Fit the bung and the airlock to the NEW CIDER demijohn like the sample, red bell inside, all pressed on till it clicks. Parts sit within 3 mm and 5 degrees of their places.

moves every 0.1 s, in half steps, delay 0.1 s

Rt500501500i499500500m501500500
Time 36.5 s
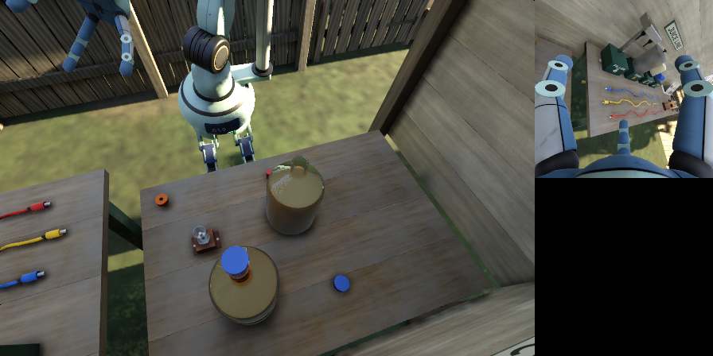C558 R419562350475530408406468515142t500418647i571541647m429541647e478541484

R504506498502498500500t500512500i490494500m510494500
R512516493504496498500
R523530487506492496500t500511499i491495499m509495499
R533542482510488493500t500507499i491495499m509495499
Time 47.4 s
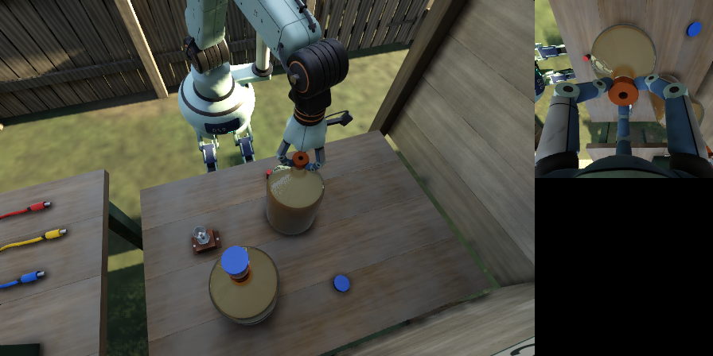C558 R520625340500600501477501403032t500475644i521511644m480511644e470545410

hold
R500516500
R500524500
R500534500t500536478i458477463
R500542498
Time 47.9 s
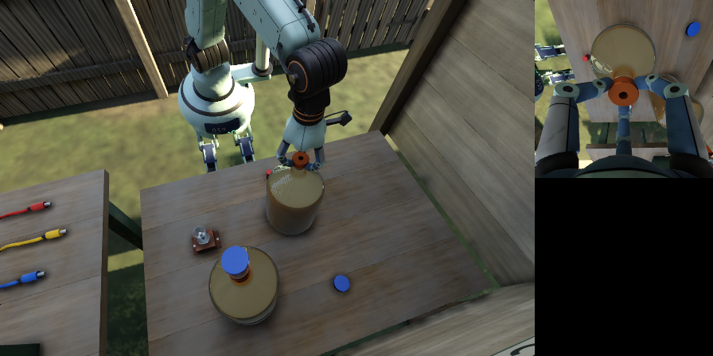C558 R520626340501600500477500403033t500475644i522511644m480512643e470545410

R502542498
R502538498i457477464m539477467
R502524500
R502510500
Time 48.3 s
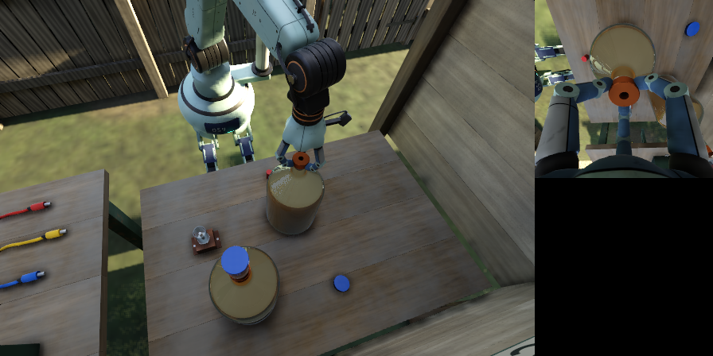C558 R520626340501600500477500403031t500475644i522510644m481511642e470545410

R502502500
R500496500
R500496500t500535478i457477463m540476465
hold
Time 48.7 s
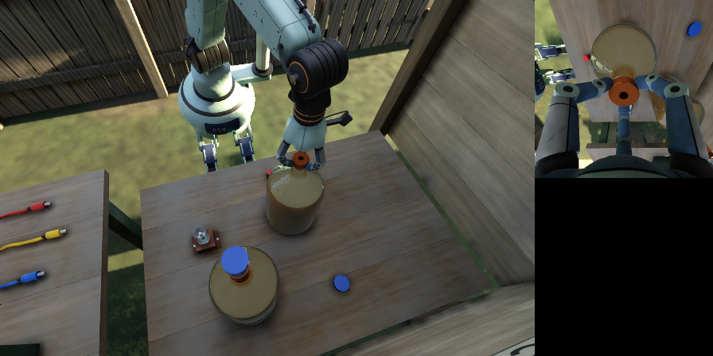C558 R520625340500600501477501403033t500475644i522511645m480512643e470545410

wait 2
R500498500
hold
R500498500
hold
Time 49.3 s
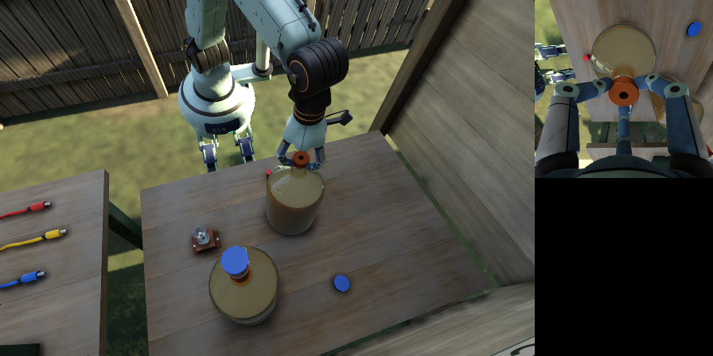C558 R520625340500600501477501403033t500475644i523511645m480512643e470545410

hold
R500490500
R500478500
R500472500
R500470500
